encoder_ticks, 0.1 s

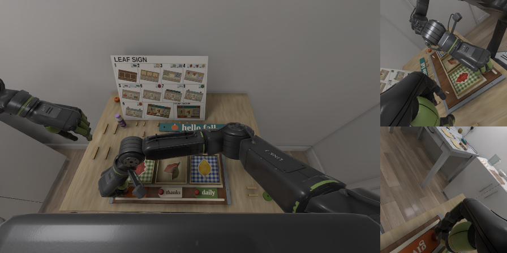R joints 56 -12 -92 90 69 -59 -21, 188 242 852, -1 1 -100, -49 87 1, 0, tips 15 41 124, 23 49 125, 7 48 124, -9 40 58, -21 40 53. L joints 68 91 -70 111 125 -76 -76, 322 353 998, 0 0 -100, 1 100 0, 18, tips 15 -23 124, 15 -70 125, 6 -43 74, -10 -40 66, -21 -39 60. Torso joints 448. Base. Head 0 56. Camera 92 1 1405, 56 0 -83, 0 -100 0
2682,1914,999,3072,2838,1375,1809,0,15,41,124,23,49,125,7,48,124,-9,40,58,-21,40,53,2819,3083,1247,3307,3470,1178,1184,18,15,-23,124,15,-70,125,6,-43,74,-10,-40,66,-21,-39,60,448,0,0,2048,2048,2684

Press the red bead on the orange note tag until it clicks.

2682,1915,998,3071,2840,1372,1807,0,16,55,119,22,44,123,6,44,122,-9,41,57,-21,41,51,2819,3083,1248,3306,3470,1177,1185,18,15,-24,124,15,-69,125,6,-43,73,-10,-40,66,-21,-40,59,448,0,0,2048,2049,2685
